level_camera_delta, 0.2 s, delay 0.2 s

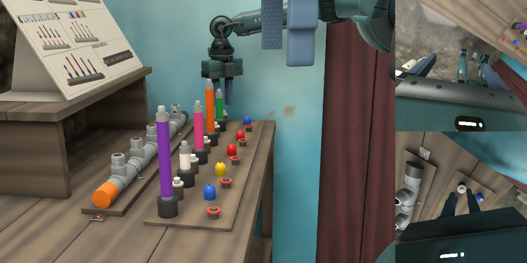R 61 289 1227, 0 100 0, 87 0 50, 26. L 77 43 407, 0 100 0, -2 0 100, 110. Base. Camera 365, -1 29 96, 100 4 0

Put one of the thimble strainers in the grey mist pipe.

R501515501500501500500 L500500500 B500500500
